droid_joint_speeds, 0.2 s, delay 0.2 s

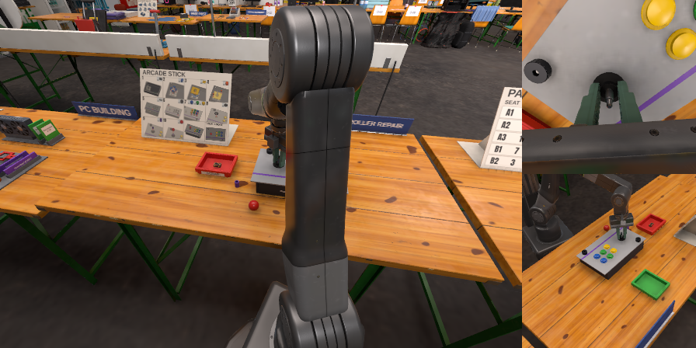R joints -39 31 83 0 66 62, 482 254 81, 0 0 -100, -40 -92 0, 21. Torso joints 380. Base. Camera -94 39 569, 67 33 -67, 45 -90 0

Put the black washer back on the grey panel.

[-0.01, 0.01, 0.00, 0.00, -0.01, 0.01, 0.68, 0.000, 0.000, 0.000, 0.00]
